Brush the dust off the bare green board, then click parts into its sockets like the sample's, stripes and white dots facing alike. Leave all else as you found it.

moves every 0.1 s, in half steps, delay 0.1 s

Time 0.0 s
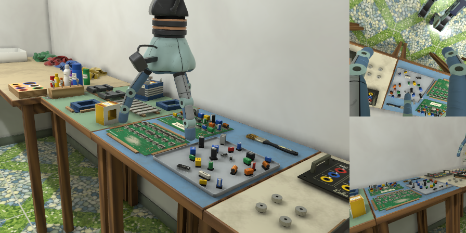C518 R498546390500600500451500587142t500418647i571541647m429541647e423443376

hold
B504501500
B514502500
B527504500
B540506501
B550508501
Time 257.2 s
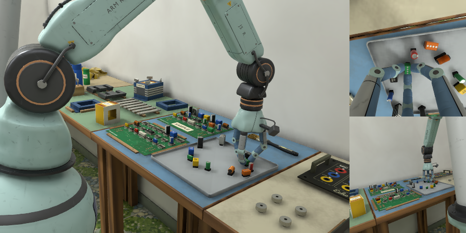C518 R554595452501600500400501501012t500485646i511507646m488507646e500469428

R500482500
R500470500
R496462503500506500500
R489458504500516500500i494494496m506497497
R479466510500530500500
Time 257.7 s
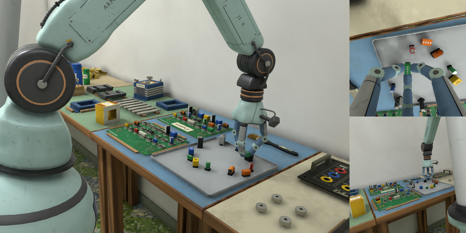C518 R553587453501600501400501507012t500485646i511507646m488507646e496464427

R470480515500542500500
R461492519500554500500
R459496520500560500500t500507497i493493496
R455498520500564502500i492492495m507496496
R455500520500564502500t500508496m508495495
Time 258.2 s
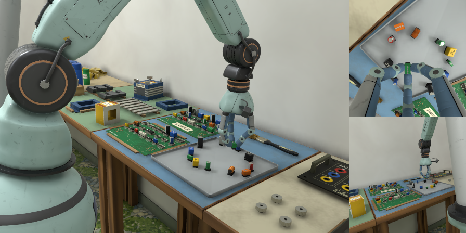C518 R542584457501600500416500554012t500485646i512507646m488507646e490459428

R455500522500564502500t500509496i490492494
R457500522500566500500
R457500520500564500500
R455500520500564502500m507495496
R455500520502564502500
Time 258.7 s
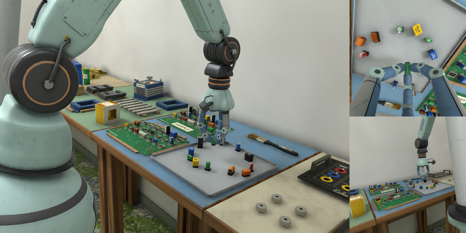C518 R530584463500600500462500593011t500485646i512506646m489507645e484456430

R455500520502564500500
R455500520500566500500
R455500522500566502500
R455500522500564502500
R455500520500564500500
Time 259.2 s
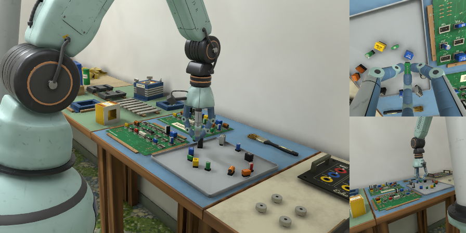C518 R518584469500600501522499598011t500485646i512506646m489506645e479454431

R457500520500564500500
R457500520502564500500
R457500520502564502500
R457500520500564502500
R455500520500564500500
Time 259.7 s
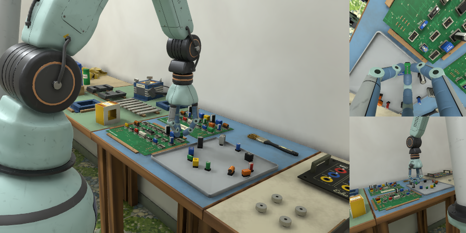C518 R506585474501600501574499568011t500485646i512506646m489506645e474452433

R455502520500564500500
R459506520500560502500
R464510517500554502500i491491495m507496497
R472520513502542500500
R479530510502528500500
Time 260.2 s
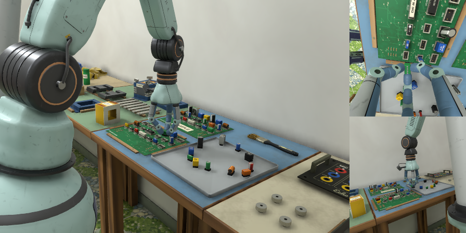C518 R495587478501600501597499523011t500485646i512506647m489507646e471452436

R489534506500514500500
R498532500
R500520500
hold
hold
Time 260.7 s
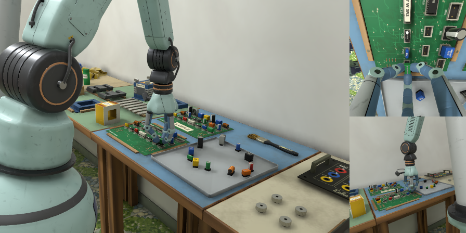C518 R494593479501600501599499516011t500485646i512506647m489507646e473456441

Rt500510495m506495496
R502500498500502500500
R501502496503506504500
R501504494505510505500
R501506496505508503500
R502506500
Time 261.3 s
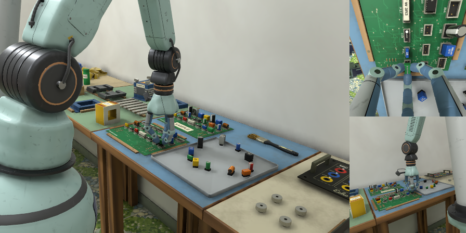C518 R494594478499600503599501512011t500485646i512506647m489506645e474456440

R500506500
R500506500
Ri490491493m505496497
hold
hold
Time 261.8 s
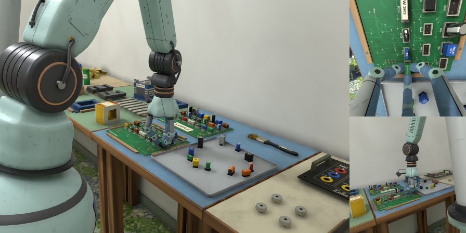C518 R494595478499600504599501511011t500485646i512506647m489506645e475456441

Rt500505498i495496497m503498499
Rt500501500i500500501m501500500
Rt500498500i502501500m498501500
Rt500496500i504502500m497502500
Rm497502499
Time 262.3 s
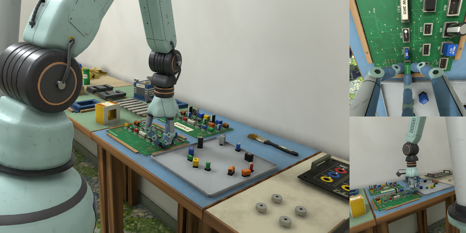C518 R494595478499600504599501511015t500483647i513507647m488507646e475456441

Rt500497500m498501500
Rt500499500i503501500m498501500
Ri502501500m498501501
Rm498501501
Rm498501501
R500494500
R500488500
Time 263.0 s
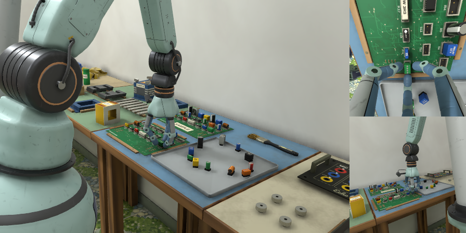C518 R494595478499600504599501511023t500480647i518509647m483510646e475456440

R500482500
R500480500
R500484500500492500500t500505500i495498500m504498500
R500490502498476500500
R498494502498458500500t500505500i495498500m504497500
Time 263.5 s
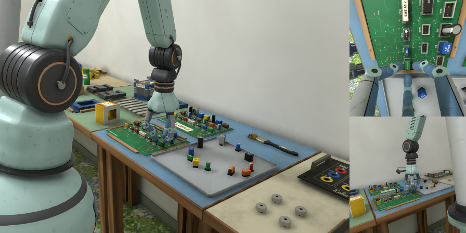C518 R494591478499600504599501516020t500483647i516509647m484509647e473454438

R497498505498440498500t500505500i495497500m504497500
R496500503497438496500t500505500i495497500m504497500
R498500502498450498500t500505500i495497500m505498500
R498504500498468498500t500505500i494497500m505498500
R500508500t500505500i494497500m505498500
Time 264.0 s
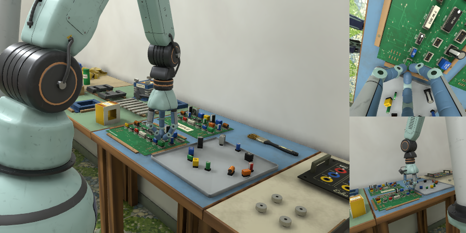C518 R494590479499600501580500560004t500490647i509505647m490505647e472454439

R500512500500498500500t500505500i495497499m505497500
R500512500t500505497i492495495m507496496
R500514500t500506497i492495495m506496496
R500520500i493496496m506496496
R500524498
